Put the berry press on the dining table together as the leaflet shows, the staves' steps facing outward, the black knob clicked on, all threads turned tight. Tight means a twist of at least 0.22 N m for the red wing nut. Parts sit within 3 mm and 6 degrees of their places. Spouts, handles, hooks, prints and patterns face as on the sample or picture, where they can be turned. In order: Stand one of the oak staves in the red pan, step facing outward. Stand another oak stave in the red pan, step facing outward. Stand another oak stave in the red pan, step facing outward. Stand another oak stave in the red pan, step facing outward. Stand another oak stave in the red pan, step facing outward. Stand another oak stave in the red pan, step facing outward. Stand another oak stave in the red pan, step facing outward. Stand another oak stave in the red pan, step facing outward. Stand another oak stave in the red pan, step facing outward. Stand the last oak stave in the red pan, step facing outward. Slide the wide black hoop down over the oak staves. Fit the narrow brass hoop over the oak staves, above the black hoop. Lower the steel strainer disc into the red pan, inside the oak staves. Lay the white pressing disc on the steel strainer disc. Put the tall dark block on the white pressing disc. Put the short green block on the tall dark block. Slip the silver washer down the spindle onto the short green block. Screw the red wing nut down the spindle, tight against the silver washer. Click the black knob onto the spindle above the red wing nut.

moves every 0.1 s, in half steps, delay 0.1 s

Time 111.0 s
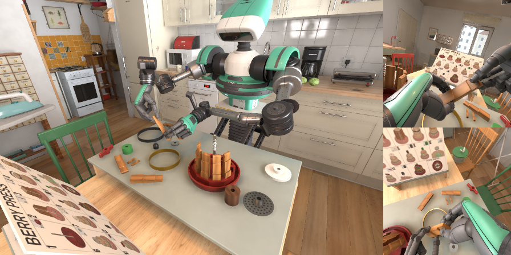C527 R458575421554580472416549479006t515534625i524554626m506555626r490540566l479539559e458563516 L473592415416549477493532594023t515471624i524433625m506432626r490457556l478458551e573567395

Rt503523490i497489494m499490494l501500497 Lt500501500i500499500m500498500
Rt503523491i497487495m499489495r500500497 Lt500501500i500498500m500498500
Rm500489495r500500497l501501498 Lt500501500i500498500m500498500
Rl500500498 Lt500507500i500494500m500495500r500501501l500501501
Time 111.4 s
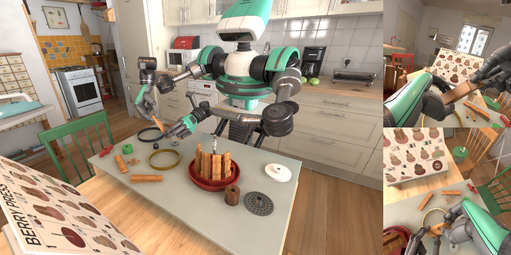C527 R458575421554580472416549479004t515536624i524554626m505555625r490540562l479539556e458563516 L473592415416549477493532594027t515473624i524431625m507430626r490457556l478458551e574569395

Rr500500497l500500498 Lt500510500i500492500m500493499r500503503l500500503
Li500495500m500495499r500502506l500501504
Rr500501497l500501498 Lm500498500r500501504l501503504
Lr500500503l501502505
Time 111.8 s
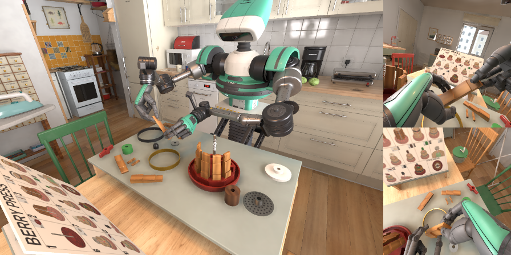C527 R458575421554580472416549479004t515536624i524554626m507554625r490540559l479540554e458563516 L473592415416549477493532594043t515482624i524424625m507423625r490460560l478459554e574569395

Lr500500502
Rr499501498l500501498 Lt500500501r500500502e506512503
L506496503r500500502l500500502
L511494503r500500502
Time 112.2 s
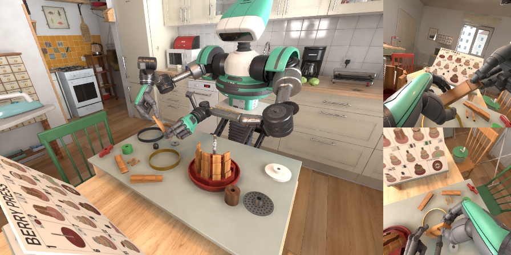C527 R458575421554580472416549479004t515536624i524554626m507554625r490541557l478541552e458563516 L473592415416549477493532594044t515483624i524424625m507424625r490460563l478461558e574570396

R500498500r500502499 L521486504r500500502
L531482503499504499500r500500502
L544472490496510493500
L555462476492520486500e572454456
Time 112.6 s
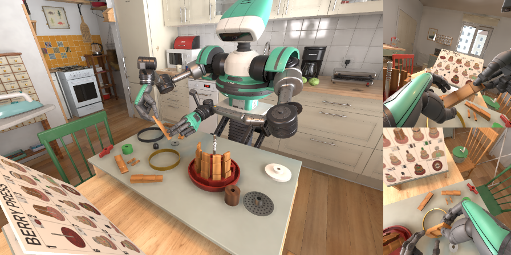C527 R458575421554580472416549479004t515536624i524554626m507554625r490543556l478541551e458564516 L478589416416550478495533594044t515482625i524424625m507424625r490460565l478461560e577570394

Re497494503 L565454455487530476500e610426446
R503498500 L571450441484540467500e644408452
R510496499500496503500 L576444432483546463500e670398472
R523498494500492508500 L579442429482548462500e677402499
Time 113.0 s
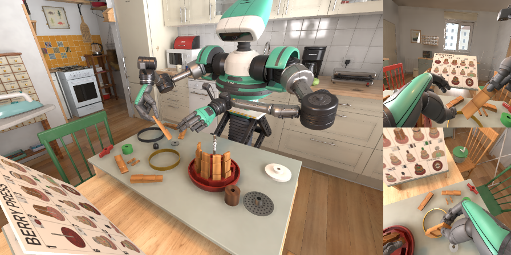C527 R458575421554580472416549478004t515536624i524554626m507554625r490543556l478541551e457563516 L491580407423563491523540589044t515482625i524424625m507424625r490460566l478461560e598557385

R548498486500484514500 L581444425480548460500e667412525
R572500479500478520500 L578446425480548460500e644436542
R589500473501472524500t504523491 L574452429484546465500
R596504472503468525500 L568462435484544467500
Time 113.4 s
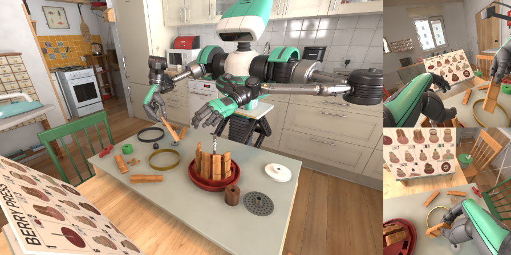C527 R469575418547585479414540468004t515536624i524554626m507554625r490543556l478541551e458563513 L508570392443582504561539569044t515482625i524424625m507424625r490460566l478461560e632539388

R599506469501466527500 L566472436486542469500
R602506469501466527500 L566478436484542467500
R607506469503466528500 L569482436483542466500
R615506467501464530500 L574484432483546463500
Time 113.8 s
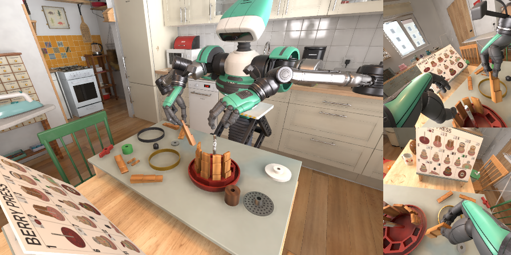C527 R489577412534594491418524448004t515535624i524554626m507554625r490543556l478541551e462562503 L523565379465593509585528544044t515482625i524424625m507424625r490460566l478461560e644536395

R623508465501462533500e535470428 L579486429483548463500
R626510465501460533500e535444428 L574488435484546465500
R617512467501462530500e537428432 L562490446486540469500
R596516475501470524500e538448445 L542492463490528479500
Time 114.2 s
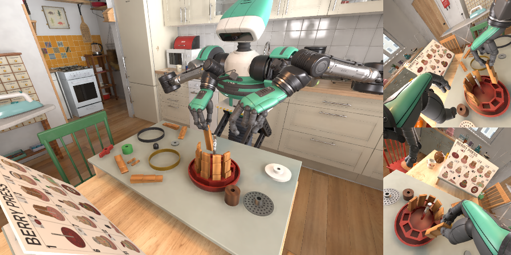C527 R513579405512599499432507427004t515535624i524554626m507554625r490543556l478541551e469555488 L539562365491599505599508512044t515482625i524424625m507424625r490460566l478461560e644535395

R571520483500478520500e537476458 L525496480493516487500
R541516490500486511500 L511498492496508493500
R520510494499492504500 L504498496
R506506497
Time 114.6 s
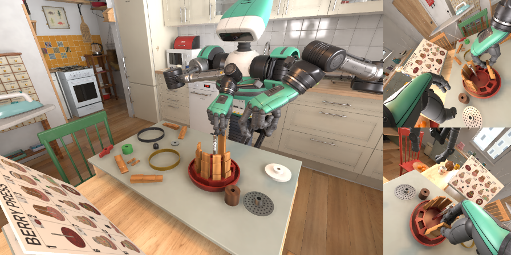C527 R525582401500600500442500418004t515535624i524554626m507554625r490543556l478541551e477548478 L545562360500600501600500501044t515482625i524424625m507424625r490460566l478461560e642534393

R503504500 L500500500499500499500
hold
hold
R500500500
R497502497501502501500
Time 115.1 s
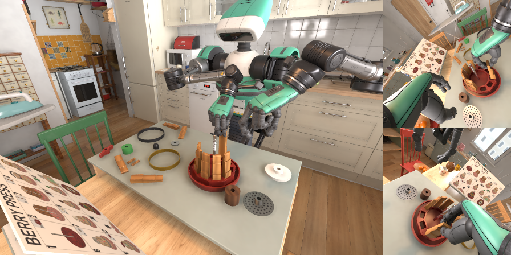C527 R526583401500600500443500418004t515535624i524554626m507554625r490543556l478541551e477548478 L545562360500600500600500501044t515482625i524424625m507424625r490460566l478461560e641534393

R496504496501504501500
R496504496501506501500t505523491
R497504497501506501500
R500504497
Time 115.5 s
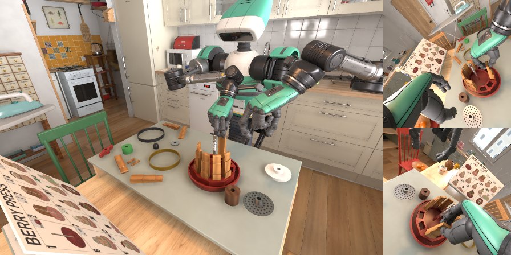C527 R525584400499600501440500420004t516535624i525554626m507554625r490543556l478541551e478548477 L545562360500600500600500501044t515482625i524424625m507424625r490460566l478461560e641534393

R500504497
R500506500
R500506500
R500504500
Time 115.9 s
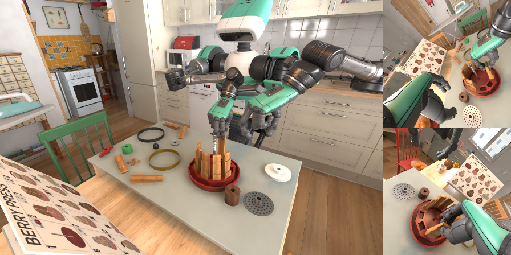C527 R525585400499600501439500420004t516535624i525554626m507554625r490543556l478541551e479549477 L545562360500600500600500501044t515482625i524424625m507424625r490460566l478461560e641534393

R500504500
R500506500
hold
R500502500
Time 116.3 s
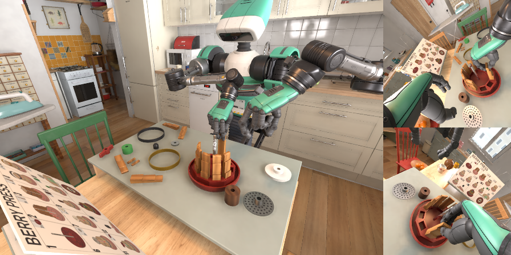C527 R525587400499600501439500420004t516535624i525554626m507554625r490543556l478541551e479549477 L545562360500600500600500501044t515482625i524424625m507424625r490460566l478461560e641534393

hold
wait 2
R501504501
R501510501
R500516503
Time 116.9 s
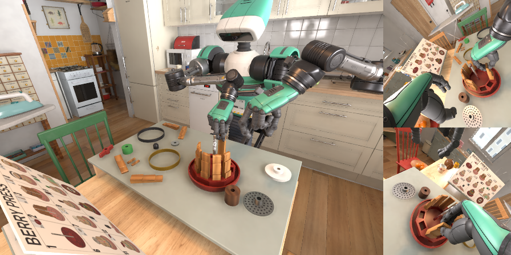C527 R525587400499600501439500420004t516535624i525554626m507554625r490543556l478541551e479550477 L545562360500600500600500501044t515482625i524424625m507424625r490460566l478461560e641534393

R499518501
R500516500
R500512500
R500506500
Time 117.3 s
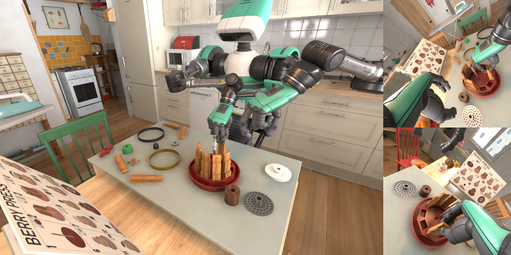C527 R525591400499600501439500420004t516535624i525554626m507554625r490543556l478541551e479551477 L545562360500600500600500501044t515482625i524424625m507424625r490460566l478461560e641534393

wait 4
R500502500
hold
hold
Rt502512496i498494497m499494497 Lt500497499i500501500m500501499
Rt499500500i500499500m500499500 Lt500491499i499504500m500504499r500500499l501500499
Rt500499500i500501500m500501500 Lt500497500i500501500m500502500r499500500l501500500
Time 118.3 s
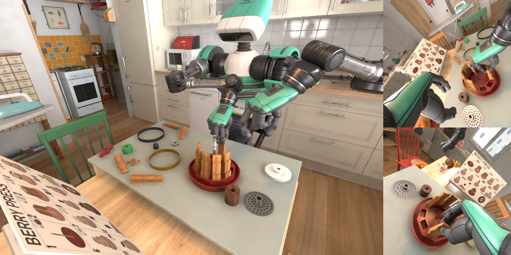C527 R525591400499600501439500420004t516535624i524554626m507554625r490543556l478541551e479552478 L545562360500600500600500501041t515481624i524425625m507424625r490460566l478461560e641534393

Rt500499500i500502500m500502500 Lt500492499i500504500m500505500r500500498l500500498
Rt501499500i500502500m500503500 Lt500504500i500499500m500499500r500500501l500500501
Rt501498500i500503500m500503500 Li500499500m500499500
Rt500492500i500510500m500509500r500498504l500500502 Ll500500501
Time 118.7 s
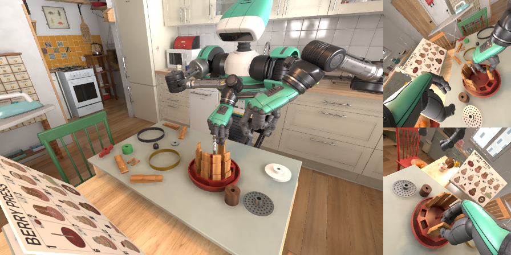C527 R525592400499600501439500420009t516533625i525556626m507557626r490543556l478541551e479552478 L545562360500600500600500501034t515477624i523427625m507427625r490460565l479461559e641534393

Rt499488500i499515500m500514500l500499503
Rt499484500i499518500m500517500r500498507l501498506
Rt500490500m500513500
Rt500496500i500506499m500513500l500500503
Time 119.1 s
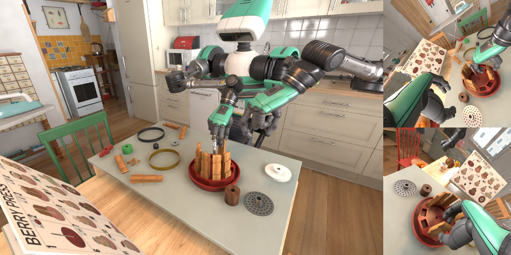C527 R525592400499600501439500420036t515519625i524573626m506568625r490541561l479540556e479552478 L545562360500600500600500501040t515480624i524426625m507426625r490460566l478461560e641534393

Rm500511500r500500502l500500502
Rm500510500r500500502l500500502
Rm501509500r500500502
Rm501509500
hold
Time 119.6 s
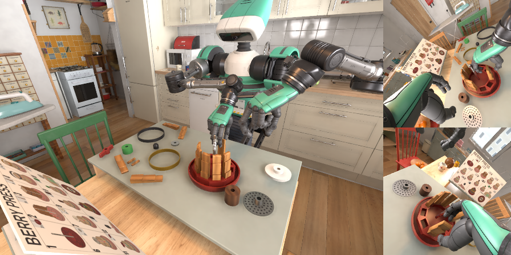C527 R525592401499600501439500421043t515517625i524576625m505575625r490541565l478539559e478552478 L545562361500600500600500501040t515480624i524426625m507426625r490460566l478461560e641534393

Rm502508500
hold
R503494497m502502500 L499500504500504500500
R503486497m502501500 L497498517499512501500
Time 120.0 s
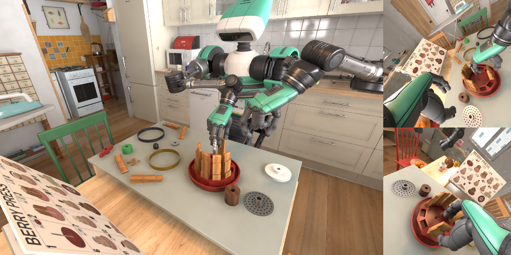C527 R525592400499600501439500421046t515518625i524576625m505581625r490541565l478540559e478552478 L545562360500600500600500501040t515480624i524426625m507426625r490460566l478461560e641534393

R503470497m502500500 L494494537494524503500
R503454500501496501500m502499500 L493490561492536506500
R503448508501488501500m502498500e487470504 L490486581489550506500
R501452524500476500500m502498500 L487482598487560507500
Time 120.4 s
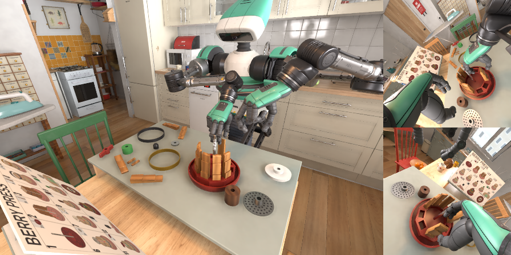C527 R525587400499600501439500421046t515518625i524576625m506580625r490541565l478540559e478550477 L543561367498600497599501485040t515480624i524426625m507426625r490460566l478461560e642534394

R497468545500464500500m502498500 L484482609484566507500
R493490566500450500500m499498500 L482482612484568507500
R492508582501438499500 L482484612484570507500e480488489
R493518592501432499500m498499500 L483486610486570508500
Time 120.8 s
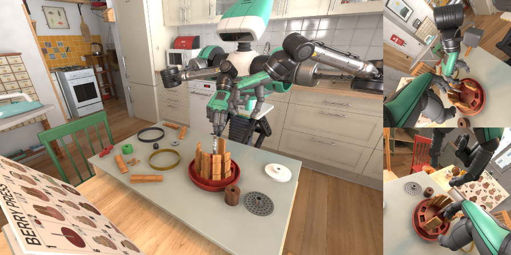C527 R525581408499600501460500409045t515518625i524576625m508578625r490541565l478540559e470548485 L540557388490599488583502444040t515480624i524426625m507426625r490460566l478461560e641534393

R493520595501430499500 L484490609486568508500
R493524595501428499500 L484498609484568507500
R493522592501428499500 L484504609484568507500
R492522593501428499500 L483512607484568507500
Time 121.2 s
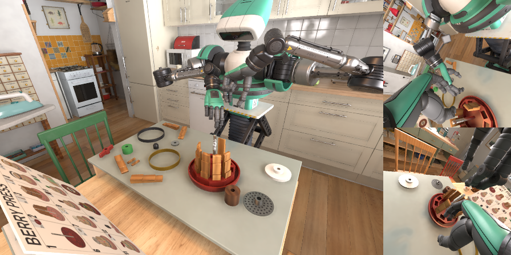C527 R523585427498600501508501400044t515518625i524576625m506577625r490541565l478540559e458552506 L536555410477596485546497411040t515480624i524426625m507426625r490460566l478461560e634531389

R490522592501428499500 L484518606486568508500
R487522589501428499500 L484520606487568507500
R480524585501428499500 L486520605487568507500
R469524579501428499500 L484522603484566507500e404462489
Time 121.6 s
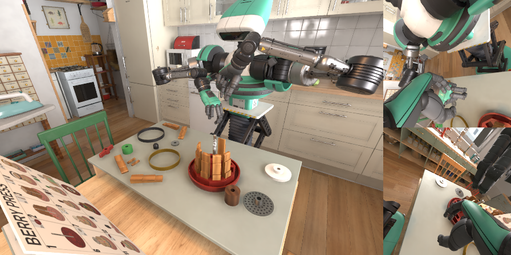C527 R521589446498600501556502417044t515518625i524576625m506577625r490541565l478540559e453553528 L532558433466593488500488401040t515480624i524426625m507426625r490460566l478461560e620530384

R456524572501428499500 L483524593486560508500e407458497
R445524564501428499500 L484524578489550506500e412470503
R435524557503428497500 L487520555493536504500
R425522550503428500500 L490514530497520503500
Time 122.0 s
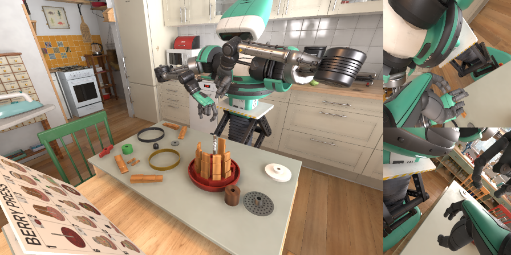C527 R514595462498600500589501455044t515517625i524576625m506577625r490541565l478540559e453553543 L529563452458591496459477412040t515480624i524426625m507426625r490460566l478461560e600524383

R421524548503428500500 L493510513499510501500
R418524545503428500500 L497506503
R418524545503428500500 L499502501
R417524547503426500500e497496489
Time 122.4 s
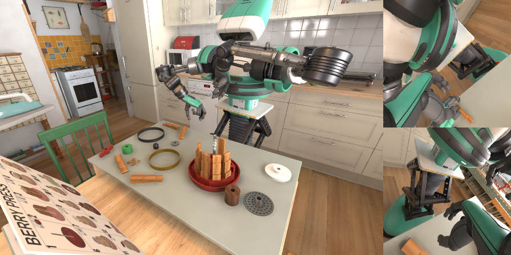C527 R498599472499600500600501504044t515517625i524576625m506577625r490541565l478540559e454554547 L527565457456590498451474417040t515480624i524426625m507426625r490460566l478461560e593524384

R417524547503426500500
R418524545501428501500
R425524541503434503500
R435524537503444503500
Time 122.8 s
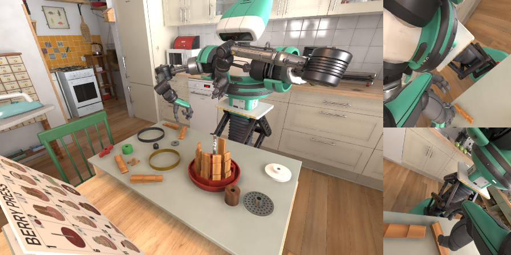C527 R482604482500600499585500553044t515517625i524576625m506577625r490541565l478540559e454553547 L527565457456590498451475417040t515480624i524426625m507426625r490460566l478461560e593524384

R451522527503458503500
R469516517501474501500e499494496
R484510507501486501500e497488494
R493504501501494501500e497490497
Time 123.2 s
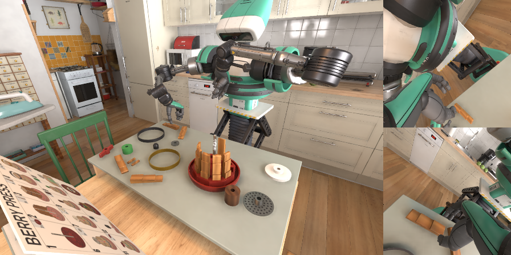C527 R471608488500600500565500576044t515518625i524576625m506577625r490541565l478540559e454553547 L527565457456590498451475417040t515480624i524426625m507426625r490460566l478461560e594524384

R497502500e497490497
Re499496499
hold
hold
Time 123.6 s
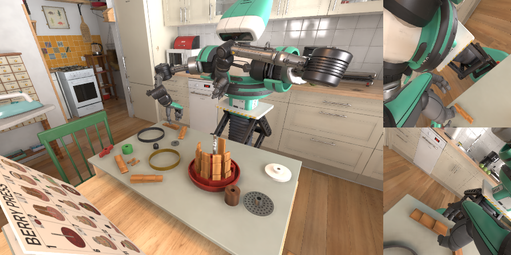C527 R470609488499600501562500578044t515518625i524576625m506577625r490541565l478540559e453551546 L527565457456590498451475417040t515480624i524426625m507426625r490460566l478461560e594524384

R500510503
R500524503500498500500
R499534504
R500536503
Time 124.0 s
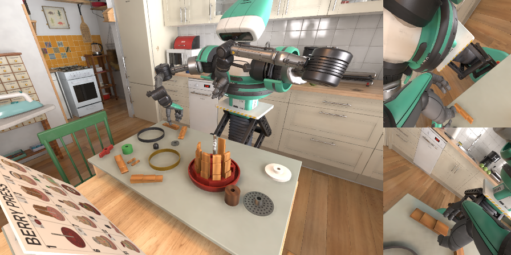C527 R470611488499600501562500578044t515518625i524576625m506577625r490541565l478540559e453552546 L527565457456590498451475417040t515480624i524426625m507426625r490460566l478461560e594524384

R501530501
R500520500
R500510500
hold
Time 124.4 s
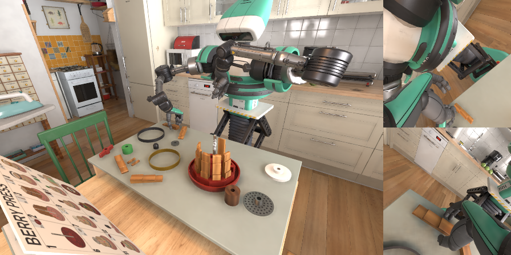C527 R470618489499600501562500579044t515518625i524576625m506577625r490541565l478540559e454554546 L527565457456590498451475417040t515480624i524426625m507426625r490460566l478461560e594524384

hold
hold
Rt500506500i500495500m500495500
Rt500512500i500489500m500489500
Ri500489500m500488500
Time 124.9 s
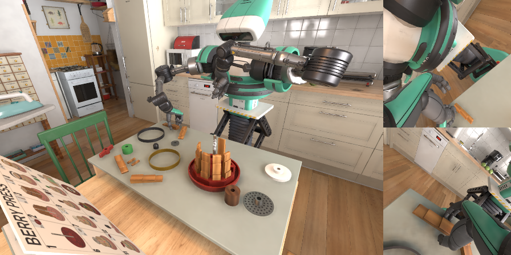C527 R470618489499600501562500579039t515520625i524574625m506574625r490541565l478540559e454555546 L527565457456590498451475417040t515480624i524426625m507426625r490460566l478461560e594524384

Rt501514497i499494499m500494498
Rt503531487i498486495m500486494r500500497l501500498
Rt505543478i497479492m499481490
Rt505538481m499480491r500500497l501500497
